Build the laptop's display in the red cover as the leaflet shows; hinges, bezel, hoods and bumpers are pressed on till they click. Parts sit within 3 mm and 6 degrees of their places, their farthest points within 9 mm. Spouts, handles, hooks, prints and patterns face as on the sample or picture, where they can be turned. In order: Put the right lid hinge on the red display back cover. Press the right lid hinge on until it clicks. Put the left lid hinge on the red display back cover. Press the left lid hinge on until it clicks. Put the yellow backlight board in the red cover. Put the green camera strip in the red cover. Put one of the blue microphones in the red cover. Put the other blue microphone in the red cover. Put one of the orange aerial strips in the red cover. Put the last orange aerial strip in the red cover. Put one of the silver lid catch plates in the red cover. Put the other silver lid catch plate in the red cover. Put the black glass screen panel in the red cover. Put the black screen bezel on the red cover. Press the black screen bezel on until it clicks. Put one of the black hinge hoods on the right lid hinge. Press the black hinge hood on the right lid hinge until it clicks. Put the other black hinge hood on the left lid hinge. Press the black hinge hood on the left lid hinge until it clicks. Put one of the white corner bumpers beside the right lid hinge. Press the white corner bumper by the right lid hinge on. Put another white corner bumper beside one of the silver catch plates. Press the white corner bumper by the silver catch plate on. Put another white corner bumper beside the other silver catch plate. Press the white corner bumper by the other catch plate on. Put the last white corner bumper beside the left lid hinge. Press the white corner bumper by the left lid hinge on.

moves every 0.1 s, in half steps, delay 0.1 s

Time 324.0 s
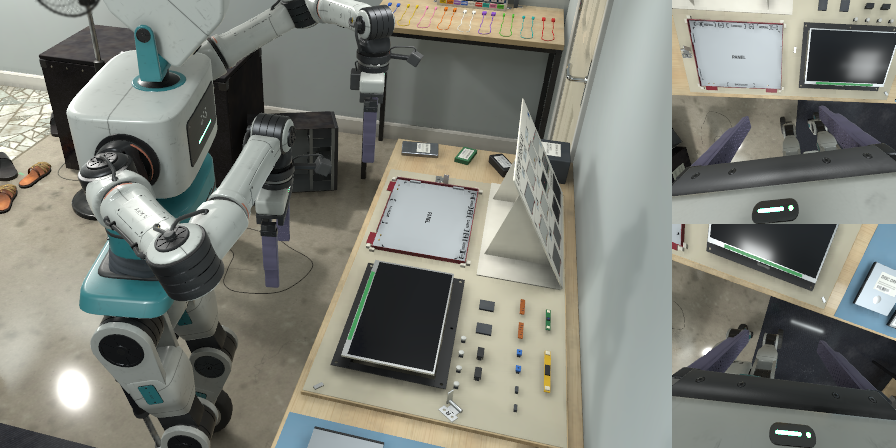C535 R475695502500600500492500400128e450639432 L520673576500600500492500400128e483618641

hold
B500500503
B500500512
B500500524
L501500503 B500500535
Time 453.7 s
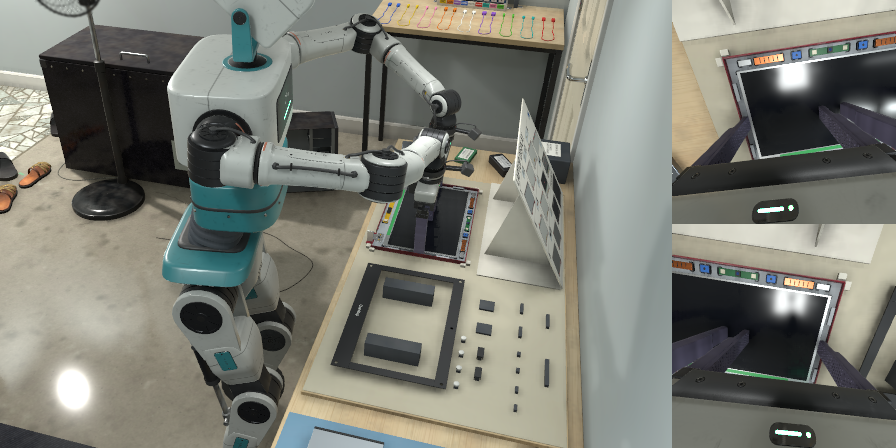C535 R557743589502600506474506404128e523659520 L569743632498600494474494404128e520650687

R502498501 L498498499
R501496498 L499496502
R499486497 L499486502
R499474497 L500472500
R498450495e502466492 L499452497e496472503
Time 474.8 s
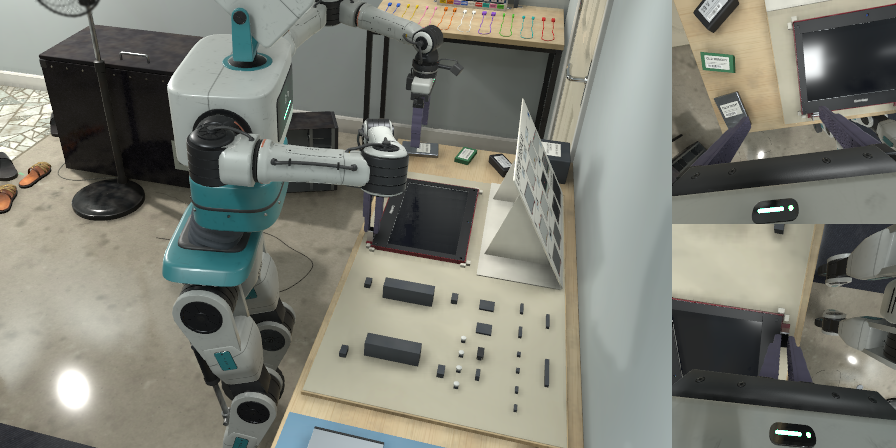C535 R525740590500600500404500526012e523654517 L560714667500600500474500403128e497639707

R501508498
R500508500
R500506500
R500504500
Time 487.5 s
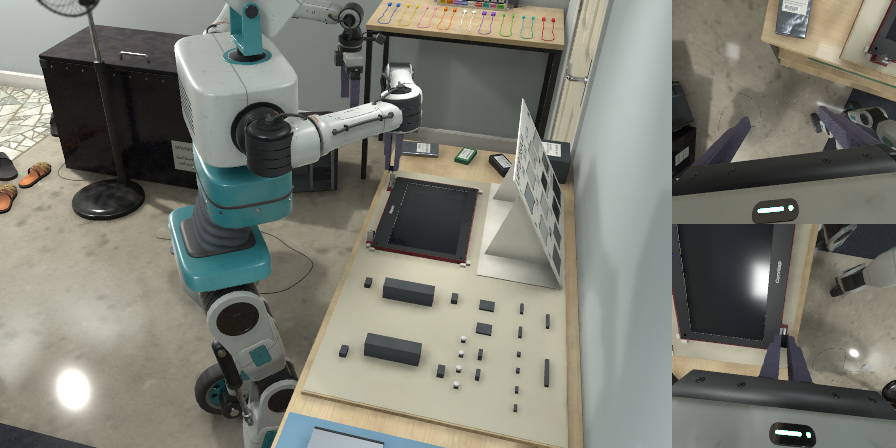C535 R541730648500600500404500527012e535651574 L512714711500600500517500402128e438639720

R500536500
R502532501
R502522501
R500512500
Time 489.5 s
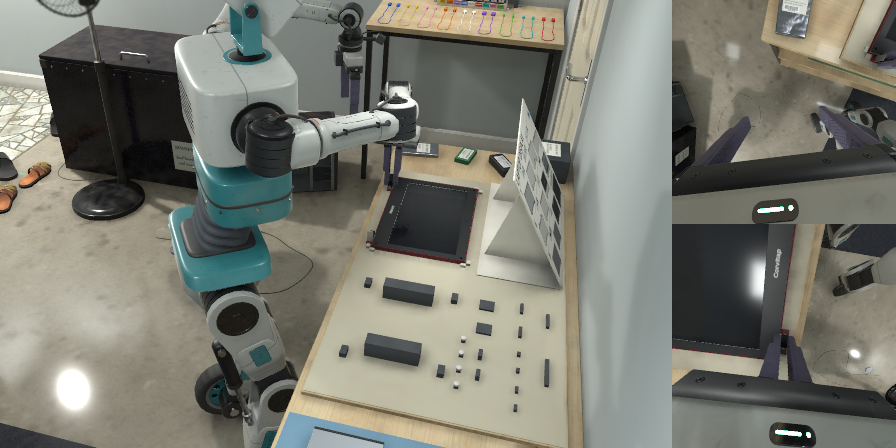C535 R541742649500600500404500527012e533658576 L512714711500600500517500402128e438639720

R500502500500500500510
R500502500500500500503
R500498500
R500488500
R500484500500500500494
R500492500500500500485
hold
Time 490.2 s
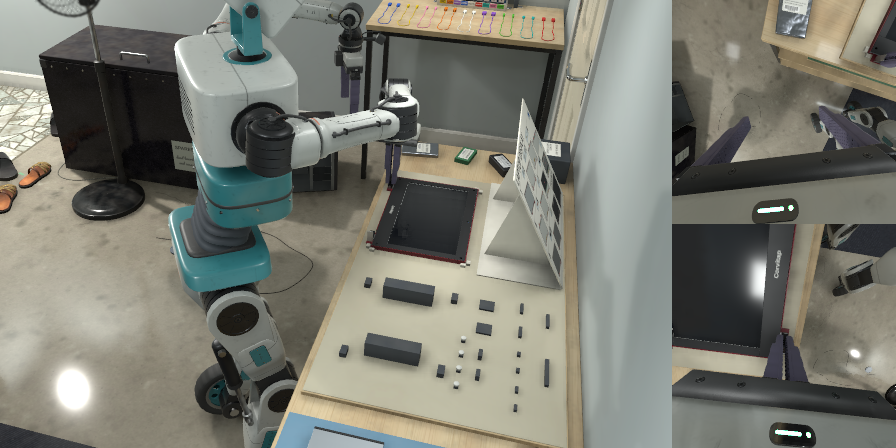C535 R541740649500600500404500527003e534657575 L512714711500600500517500402128e438639720

R500500500
hold
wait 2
R500508500
R500514500
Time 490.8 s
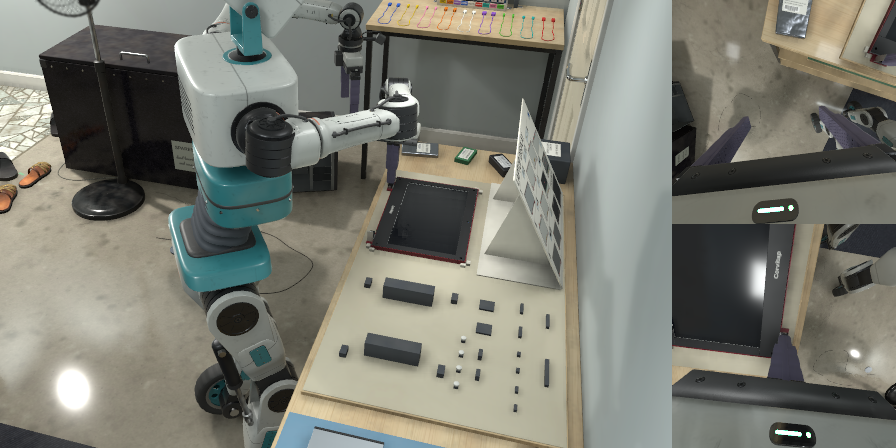C535 R541740649500600500404500527000e534657575 L512714711500600500517500402128e438639720

R500518500
R500520500
R500526500
R500532500
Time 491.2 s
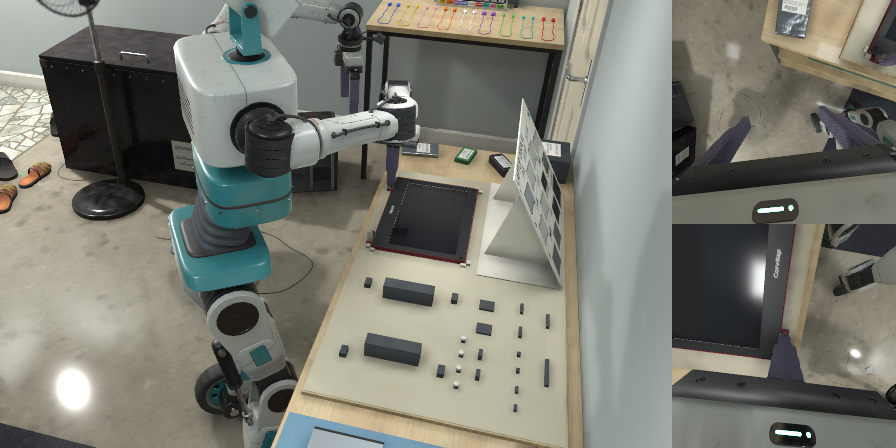C535 R541742649500600500404500527000e533658576 L512714710500600500517500402128e438639720

R500532500
R500532500
hold
hold
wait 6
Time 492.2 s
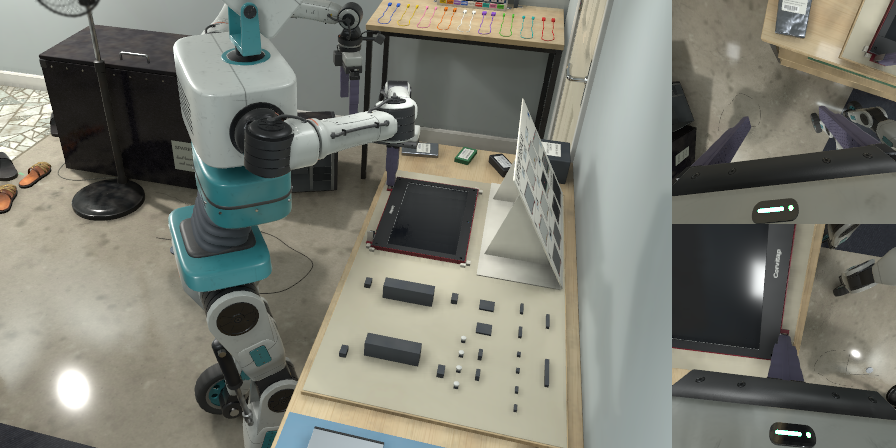C535 R541742649500600500404500527000e533658576 L512714710500600500517500402128e438639720

hold
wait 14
R500514500
R500492500
R500458496
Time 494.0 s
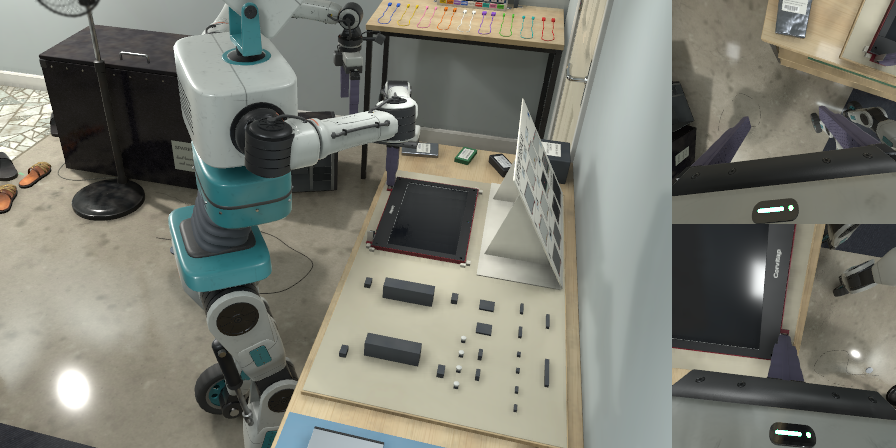C535 R541742649500600500404500527000e533658576 L512714711500600500517500402128e438640720

R501430482500496500525
R503446445500486500500
R508478413500478500500
R510496396500474500500
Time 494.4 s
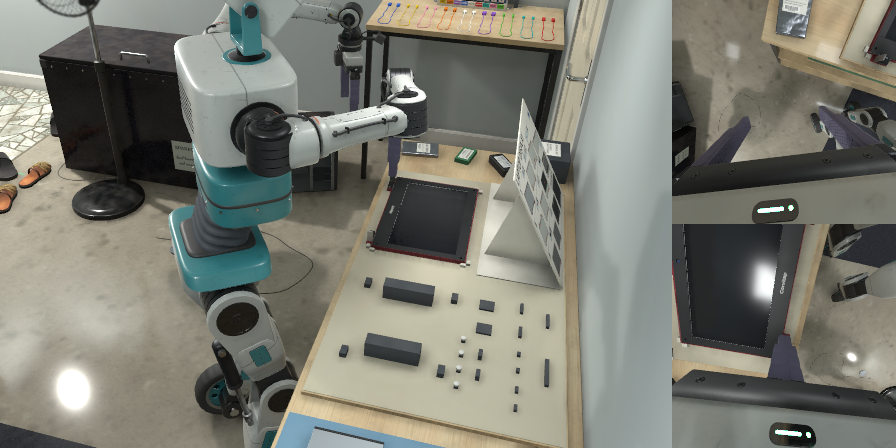C535 R541731640501600500402501520000e538651569 L512714711500600500517500402128e438639720

R509502390499472502500
R510502391499472502500
R510502393499472502500
R508502392497472501500
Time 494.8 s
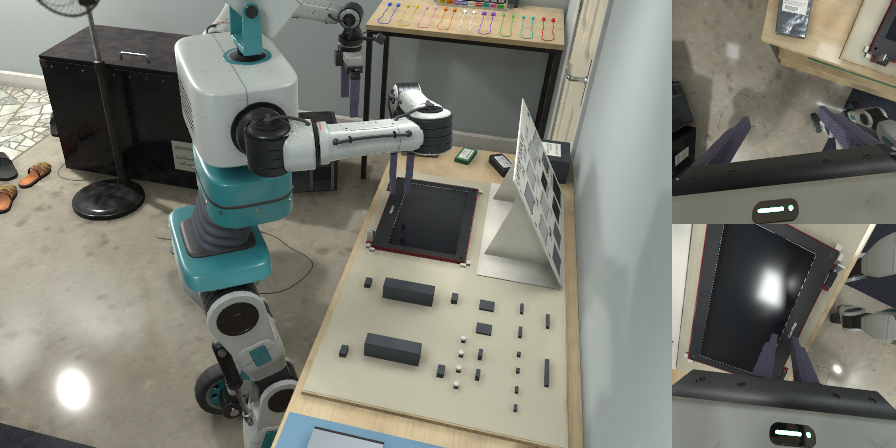C535 R544731617501600501400501499025e547648546 L512714711500600500517500402128e438639720

R509502390497472501500
R510502391497474501500
R510502393499474502500
R509502395499472502500e480488401
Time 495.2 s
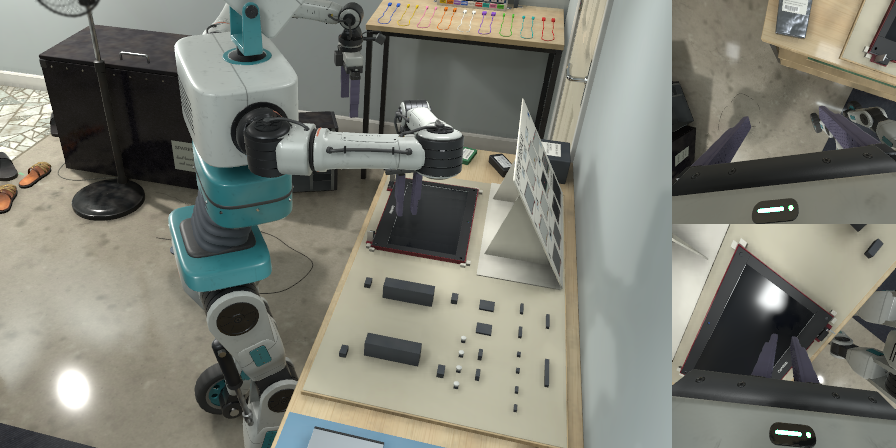C535 R546731593501600501402501479025e548647522 L512714711500600500517500402128e438639720

R510502393497472501500e472490399
R509500395497474501500e464498400
R507502394497474501500e456500402
R510502393497472501500e449500407
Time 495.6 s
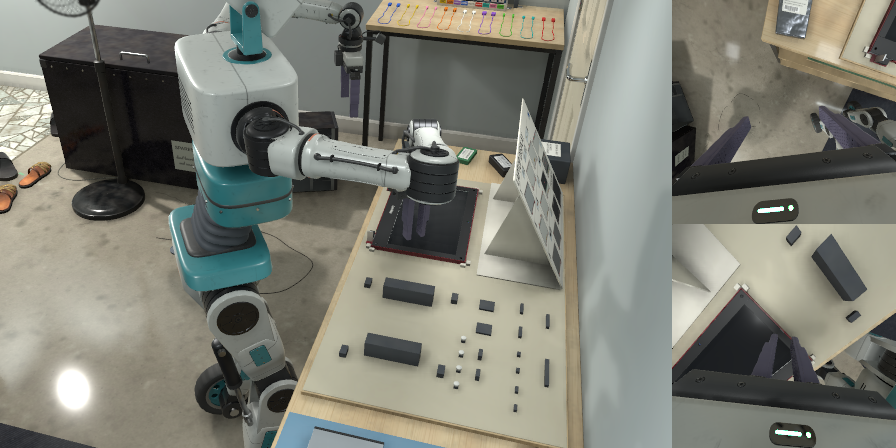C535 R548731569500600501409500459025e542645499 L512714711500600500517500402128e438639720

R511500394497472501500
R510500396500474500500
R509502395500474500500
R510500393497472501500
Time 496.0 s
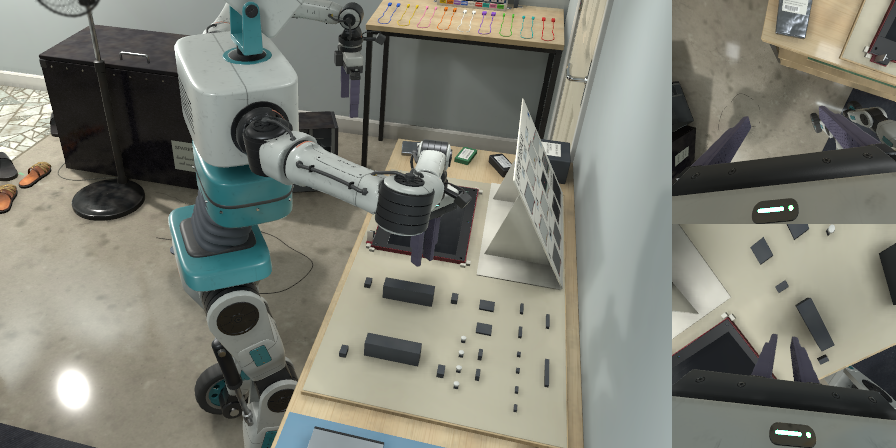C535 R551731546500600501419501441025e529646478 L512714711500600500517500402128e438639720

R510500393497472501500
R509500395498472499500
R509500395498472499500
R510502393497472501500
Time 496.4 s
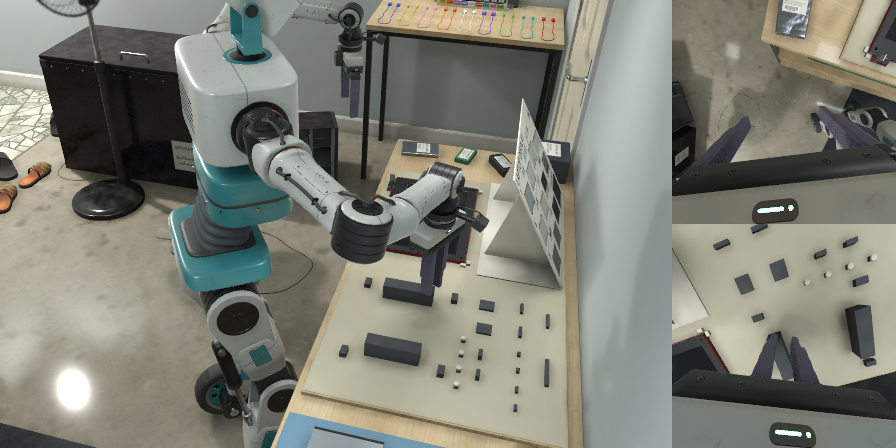C535 R553731522500600501434501425025e511649464 L512714711500600500517500402128e438639720

R510502393499472502500
R509500395500474500500
R510500396498474499500e443512484
R510500396498472499500e454516488
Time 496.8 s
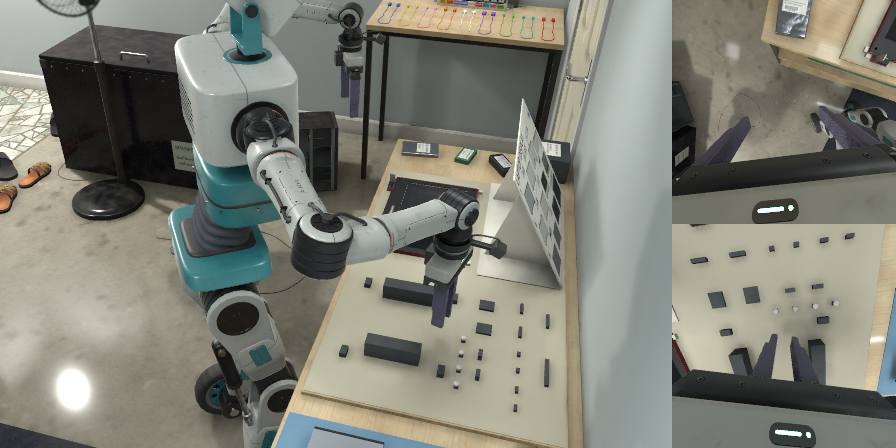C535 R555731499500600501450501413025e496651457 L512714711500600500517500402128e438639720

R510502396498472499500
R511508398498474499500
R513516411497476501500
R513526443497484501500
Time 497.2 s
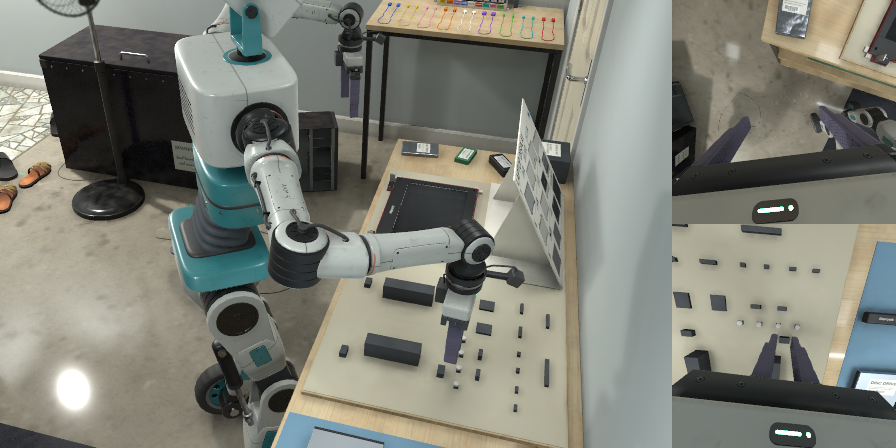C535 R558732476500600501469501405025e487653454 L512714711500600500517500402128e438640720

R513532473
R512524491498498499500
R507514499
R502508501
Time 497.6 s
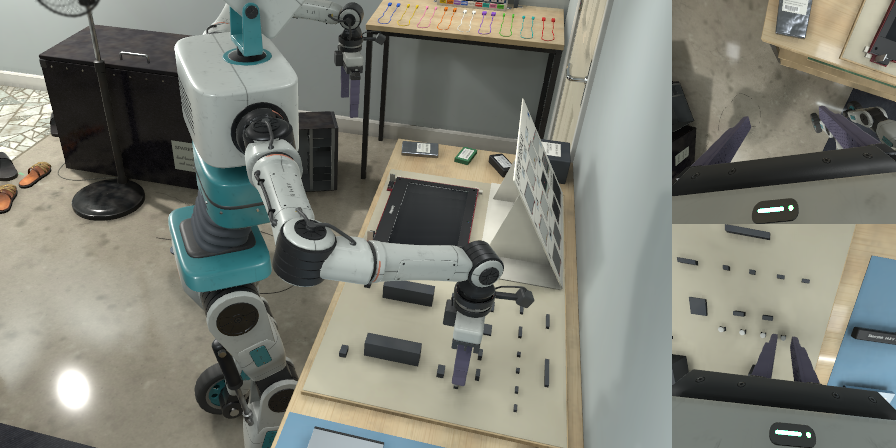C535 R561738470500600500474500403025e489653455 L512714711500600500517500402128e438640720

R500504500
hold
hold
R502512501
R500522500
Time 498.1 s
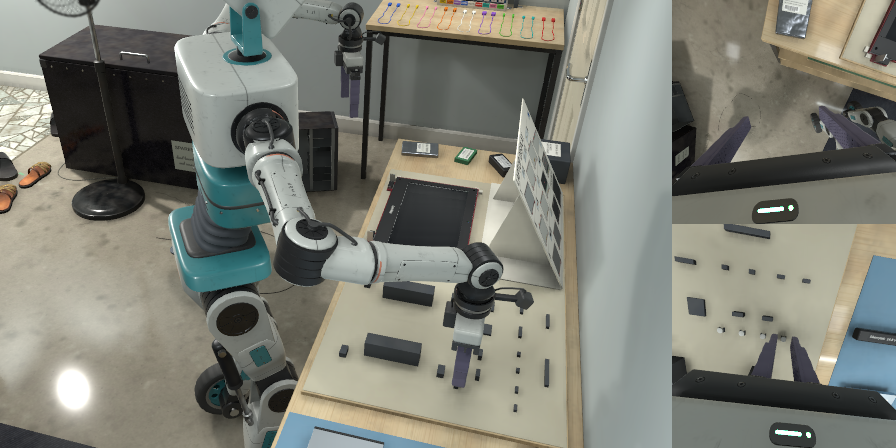C535 R561738470500600500474500403025e490653455 L512714711500600500517500402128e438640720

R500522500
R500518500
R500510500
hold
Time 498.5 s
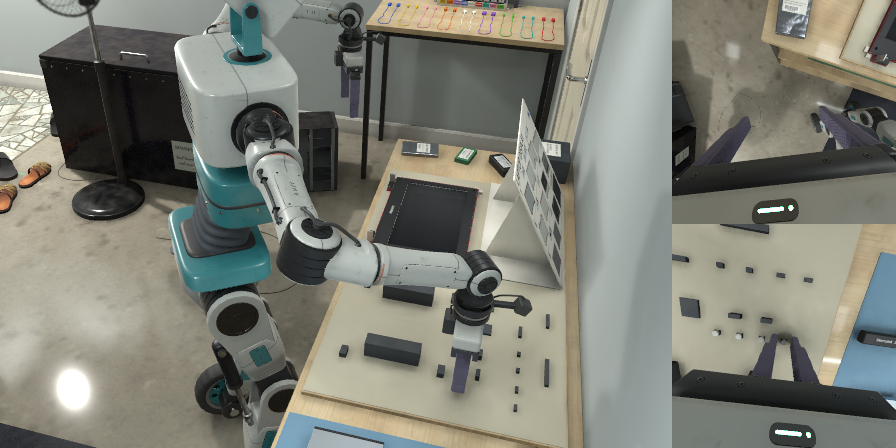C535 R561743470500600500474500403025e491652455 L512714711500600500517500402128e438640720

hold
R500500500501500498483
hold
R500500500500500500500
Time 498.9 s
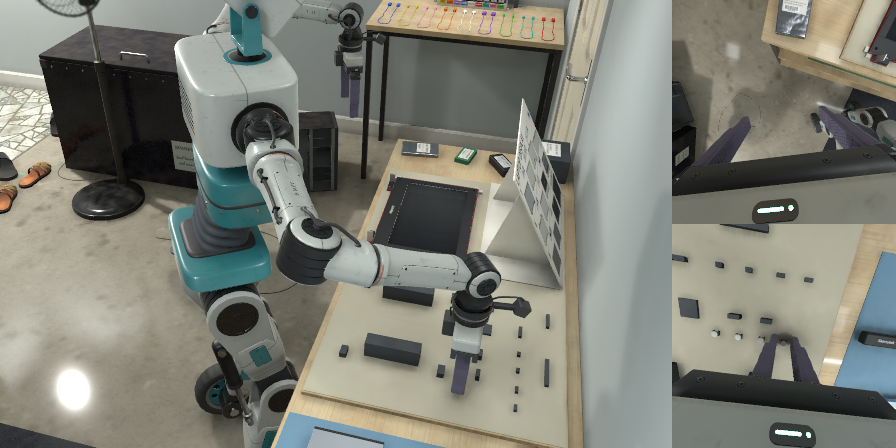C535 R561743470500600500474500403025e491652455 L512714711500600500517500402128e438640720

hold
hold
hold
R500480500
R498460503
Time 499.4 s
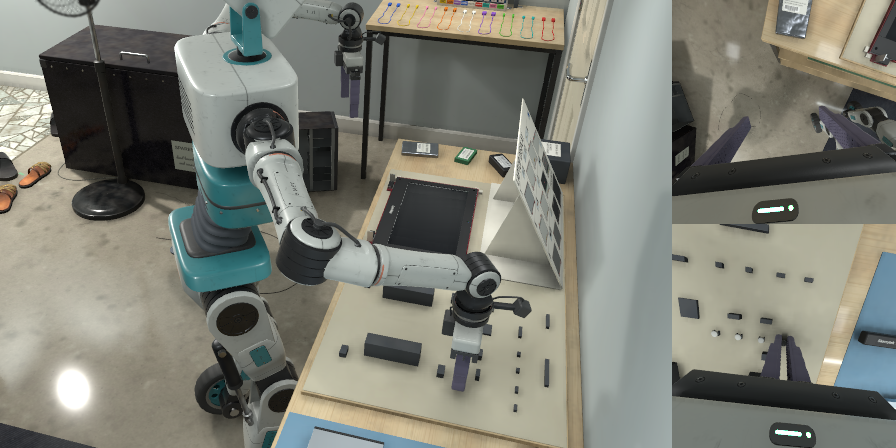C535 R561743470500600500474500403010e491652455 L512714711500600500517500402128e438640720

R494446522e485508498
R488442546
R480462573
R472488595
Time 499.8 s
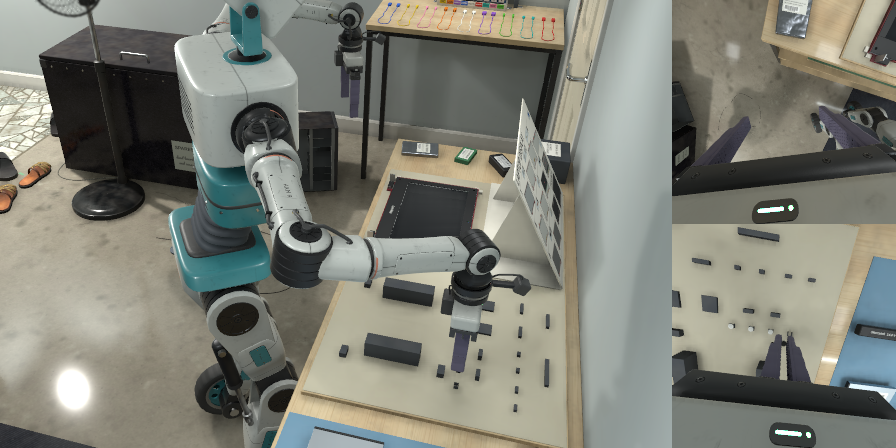C535 R559732475501600500474500403010e488653454 L512714711500600500517500402128e438639720

R470500602
R469502604
R469502604
R471500605
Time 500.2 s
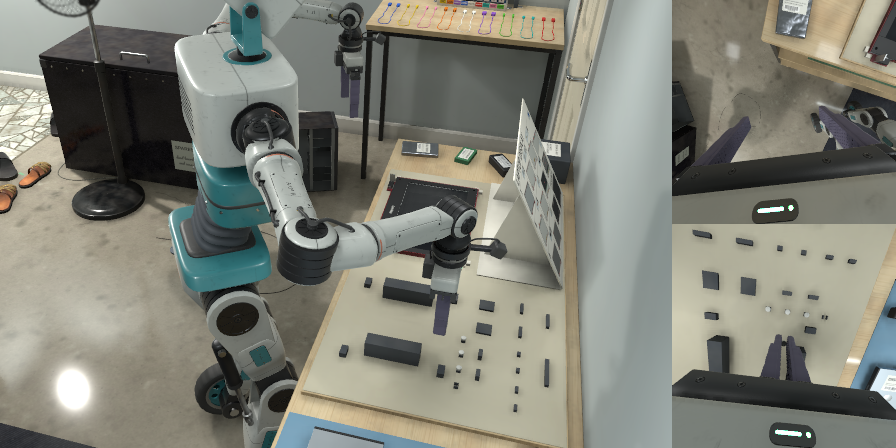C535 R553731497500600499474499403010e491652455 L512714711500600500517500402128e438639720

R471500605
R471500605
R471500605
R471500605e581484543 Le500502500
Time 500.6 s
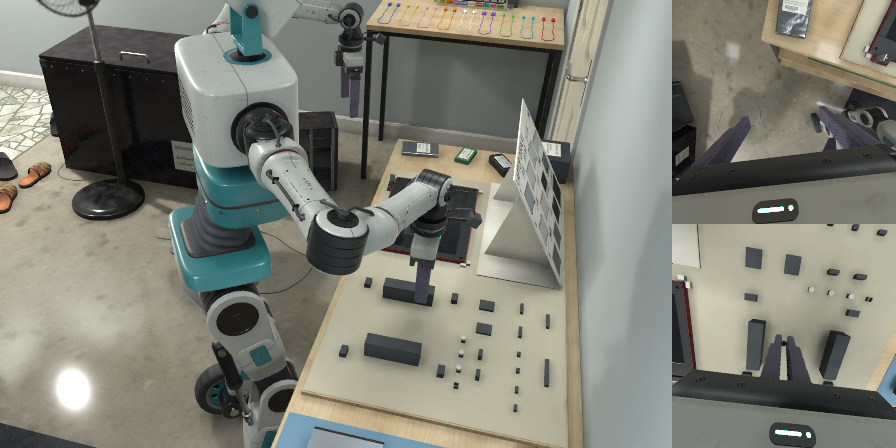C535 R546731520501600499474499403010e504651460 L512714711500600500517500402128e438639720

R470500602e585480557
R472500603e586484564
R469502604e584490575
R469500604e582488587
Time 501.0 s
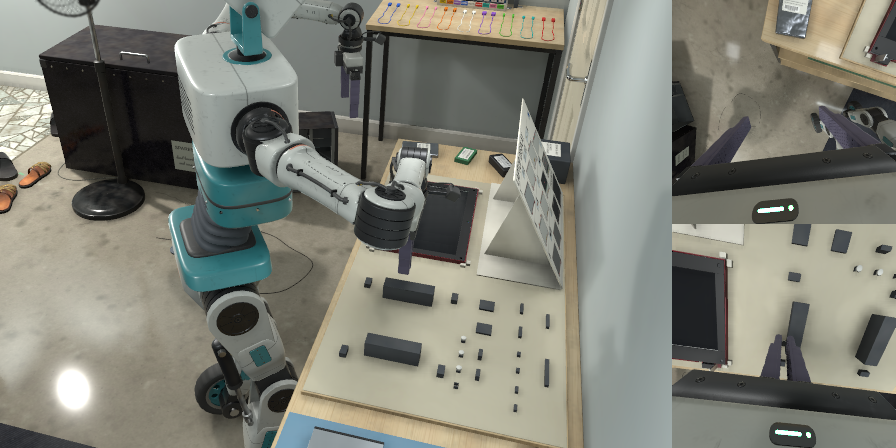C535 R539731543500600499474499403010e523647472 L512714711500600500517500402128e438640720

R472498603
R472500603
R472508599
R475516589
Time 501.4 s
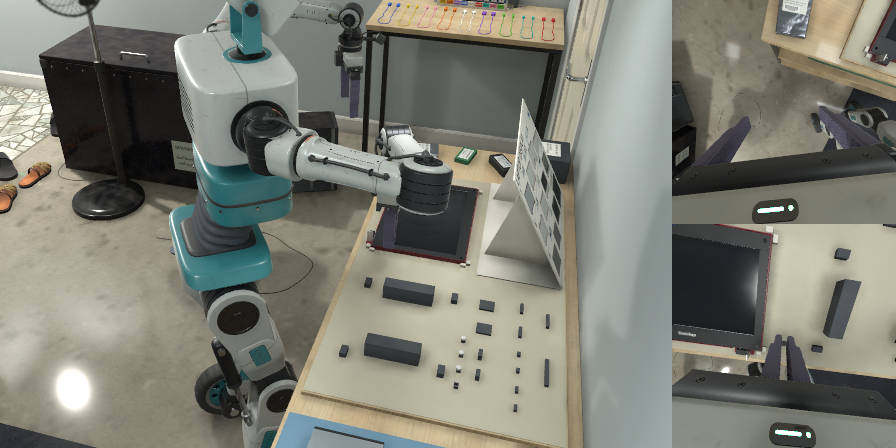C535 R532731566500600499474499403010e540646494 L512714711500600500517500402128e438639720

R484528557
R493536526e509516533
R499528506
R500514500
